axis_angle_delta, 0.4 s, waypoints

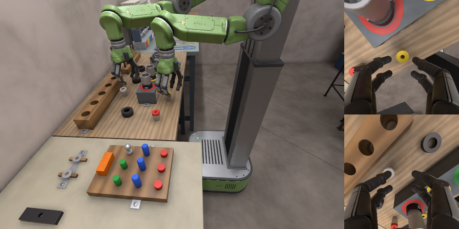R 498 124 942, 0 -1 -100, -67 -74 1, 43, tips 19 -29 147, 18 30 146, -18 30 147, -18 -30 147. L 288 199 922, 0 0 -100, -56 -83 0, 44, tips 18 30 146, 18 -30 146, -18 -29 146, -18 30 146. Base. Camera 191 821 1304, 12 -76 -64, -99 -10 -7

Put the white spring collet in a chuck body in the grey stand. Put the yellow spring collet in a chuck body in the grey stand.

right position: 1.4 3.5 -2.0; rotation: 0.08 -0.05 1.00 7.5; gripper: 4.3; thumb: 0.0 0.0 0.0; index: 0.0 0.0 0.0; middle: 0.0 0.0 0.0; ring: 0.0 -0.1 0.0
left position: 0.0 0.0 0.0; rotation: 0.60 0.32 -0.73 0.1; gripper: 4.4; thumb: 0.0 0.0 0.0; index: 0.0 0.0 0.0; middle: 0.0 0.1 0.0; ring: 0.0 0.0 0.0
